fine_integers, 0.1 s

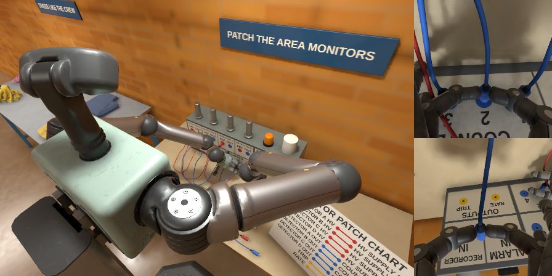R 557 -182 203, 58 5 -82, 0 100 6, 8, tips 0 -17 129, 23 78 145, 0 10 131, -23 77 145. L 653 51 63, 54 3 -84, 8 99 9, 8, tips 0 16 130, 23 -78 145, 0 -9 132, -23 -78 145. Base. Camera -66 -435 1071, 55 48 -68, 59 -80 -9
55689,-18201,20291,246,25269,745,849,0,-1660,12897,2303,7753,14479,0,959,13127,-2303,7709,14503,65338,5103,6260,1352,25659,832,793,0,1614,12983,2303,-7780,14516,0,-948,13204,-2303,-7805,14468,0,0,0

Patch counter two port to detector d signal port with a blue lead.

55723,-18198,20272,247,25271,752,0,0,-756,12310,2303,7763,14470,0,-248,12423,-2303,7719,14495,65396,5103,6208,1358,25656,798,0,0,1565,12783,2303,-9565,13501,0,-1098,12804,-2303,-9690,13402,5,10,3
